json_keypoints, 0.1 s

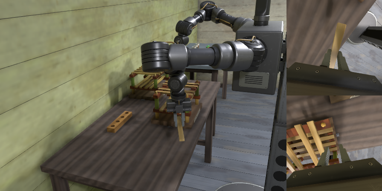R 502 -208 231, -1 0 -100, 7 -100 0, 31. L 339 296 140, -3 -1 -100, -92 -40 3, 21. Base. Camera -25 1315 715, 44 -82 -37, -89 -45 -6
{"right": {"points": [502.6, -208.0, 350.5, 500.0, -182.6, 230.5, 503.7, -233.4, 230.5]}, "left": {"points": [342.9, 297.7, 259.8, 320.6, 287.9, 140.6, 358.1, 304.2, 139.2]}, "base": [0.0, 0.0, 0.000]}

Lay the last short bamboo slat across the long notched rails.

{"right": {"points": [501.4, -260.8, 356.5, 498.7, -235.4, 236.5, 502.4, -286.3, 236.5]}, "left": {"points": [369.8, 268.0, 295.8, 356.6, 259.8, 176.4, 373.9, 270.6, 175.5]}}
